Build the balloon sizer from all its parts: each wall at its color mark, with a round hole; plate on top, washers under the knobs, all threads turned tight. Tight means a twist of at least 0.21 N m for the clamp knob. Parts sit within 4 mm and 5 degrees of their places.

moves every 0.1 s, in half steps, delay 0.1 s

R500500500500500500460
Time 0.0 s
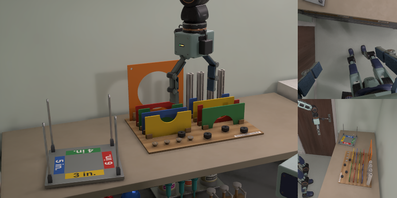C520 R527594509501600500575500566138e590484463

R500504518500500500460
R499508547502500501460
R498516580503500504460
R497522604506500505460
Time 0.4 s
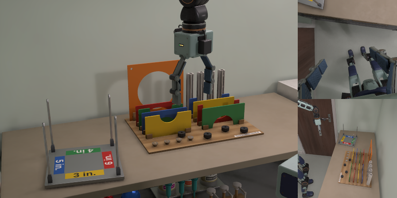C520 R527595516500600500575500566109e588484464

R496524619509502509460
R496524623511500510460
R498524624513500511464
R496524623514502512500
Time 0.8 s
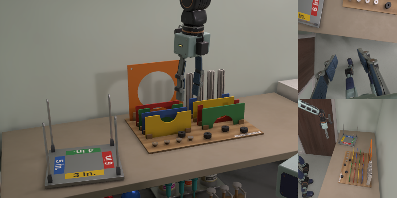C520 R526600541495600506575500566051e581489475

R497522622514502512500
R497522622514500512500
R496522623516500513500
R496524623516502513500
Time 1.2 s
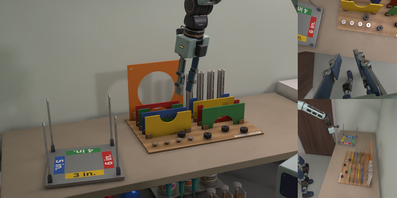C520 R526605568487598515576500565037e576495488

R496522623515502514500
R496522625515500514500
R496522623516500513500
R496522623516502513500
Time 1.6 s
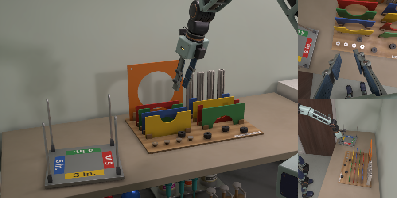C520 R526611594478594525576500565037e575505503

R495520614516502513500
R496516597514500512500
R496512574511500510500
R497508550507500508500
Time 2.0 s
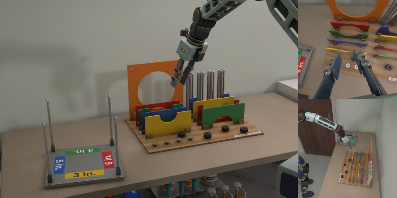C520 R525615617472590533576500565037e576517517

R496504527
R497500510
hold
hold
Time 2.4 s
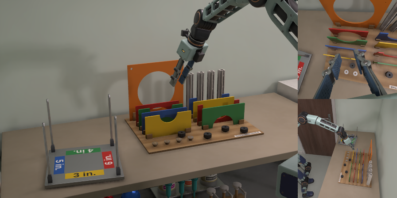C520 R525616622469588535576500565037e577522521

hold
B504499495
B513497483
B526494467
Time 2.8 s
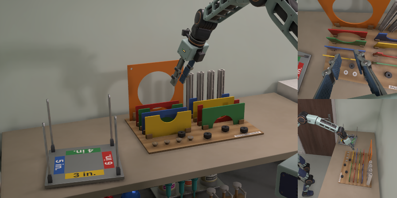C520 R526616624470588536577500564037e577522522

B539491452
B548488441
B552486434
B554485431
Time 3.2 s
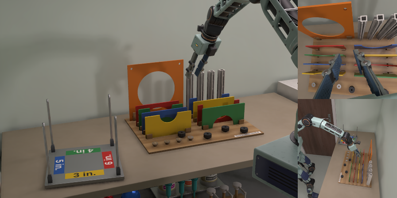C520 R546616651476588540586500552037e580522540

B552486433
B547488440
B538490450
B528493464
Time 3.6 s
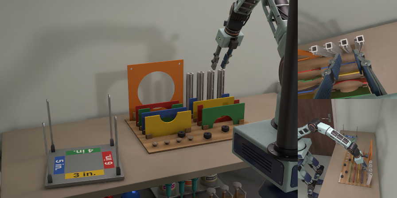C520 R578616681484588544594501534037e590522565

B515496481
hold
hold
R501498498
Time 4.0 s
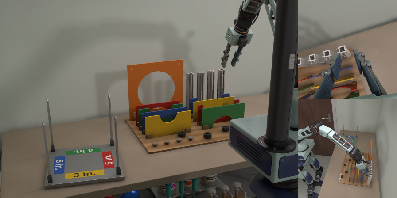C520 R587616687486588545596501529037e595522574

hold
hold
hold
R482520513
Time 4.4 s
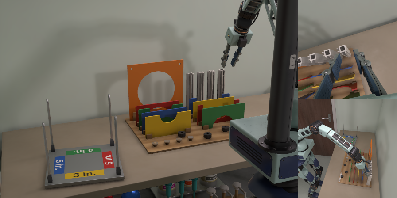C520 R587616687486588545596500529037e595522573

R467540526501498498500
R468550529
R479544525501498498500
R490536520
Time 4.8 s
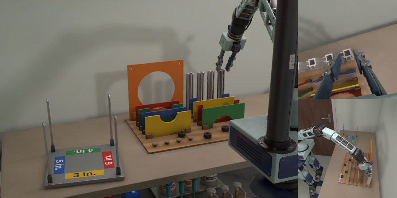C520 R582624692486589544595499531037e592529578

R494530517
R497518510
hold
hold
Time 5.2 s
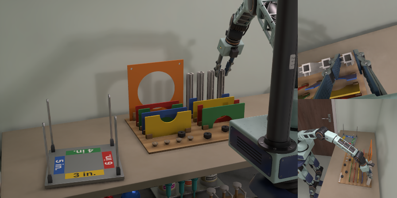C520 R581630695486589545595499531037e591536581

R500498500500500500463
hold
hold
hold
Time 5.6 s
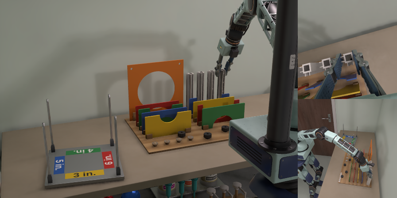C520 R581629695486588545595499531029e591536581

hold
hold
R500472500
R499442497
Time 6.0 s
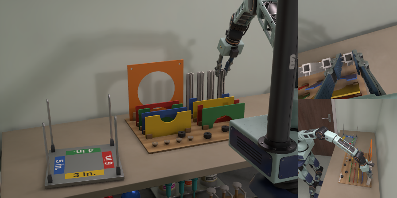C520 R581629695486589544595499531029e591536581

R500418487
R500410473
R493404452500502500500
R481404435
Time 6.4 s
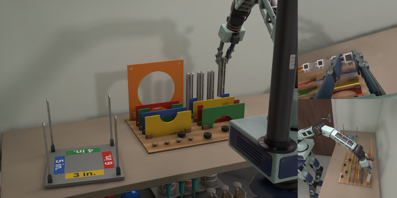C520 R580611691486588545595499531029e591526576

R462414423498504499500
R448426420498506499500
R434440418498506499500
R424450415497506501500
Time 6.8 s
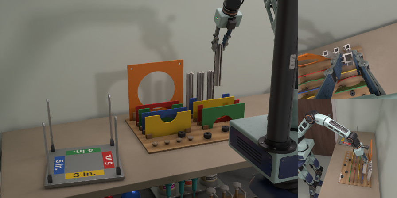C520 R571593675488588546596499527029e587507560

R417462416497508501500
R413470419496508498500
R411476420496508498500
R409482419498508499500
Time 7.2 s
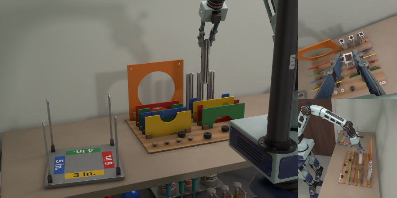C520 R553585657491588546598499522029e578496544

R408486416500508500500
R408488416499508502500
R411492415497508501500
R412494416498508499500
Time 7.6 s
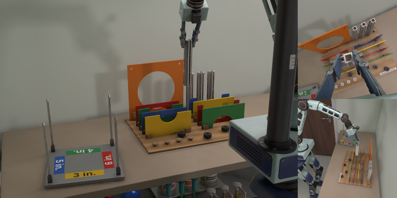C520 R534582639493588547599500516029e572491531

R411494413498508499500
R414496412498508499500
R417498411499508502500
R419498408499508502500
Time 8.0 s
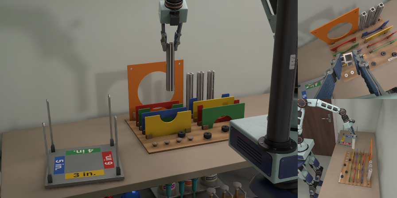C520 R515581620497588547600499510029e567489521

R420498404500510500500
R423496403500510500500e471504463
R428498402497508501500
R433496397497508501500
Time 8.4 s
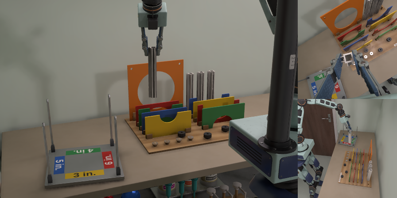C520 R497580599499588547600499503029e562489513

R438494395500508500500
R443494391500508500500
R451492388498510499500
R457488385498510499500
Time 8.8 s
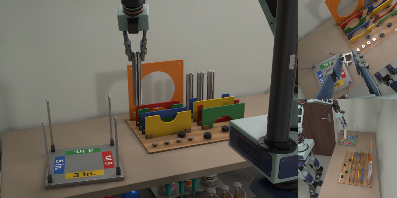C520 R484579576502588547600499496029e558490506

R465486382498508499500
R472484381500508500500
R485480383500510500500
R491478384498510499500
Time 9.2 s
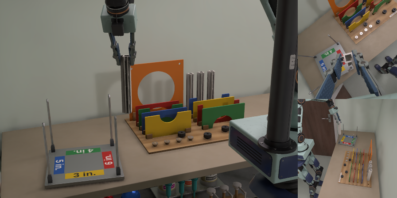C520 R477575550506588547599499489029e556490499

R499478394498508499500
R505482413498506499500
R508486439499504502500e508496497
R505490462500504500500e504496504
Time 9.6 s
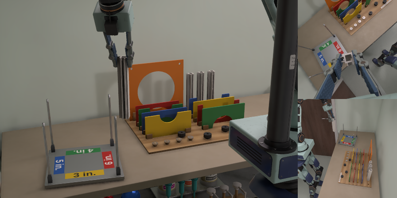C520 R477571529508588547599499484029e557490493

R503496486498502499500e499500502
R500500496e500502500
R500500500
hold
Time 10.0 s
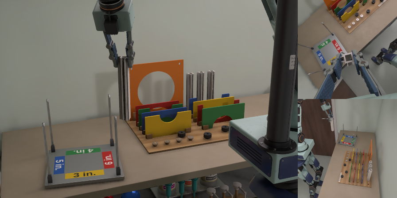C520 R477570526509588546599499483029e558490493

R497500505500502500500
R482500527500516500500
R465500552501532498500
R455502567501540498500
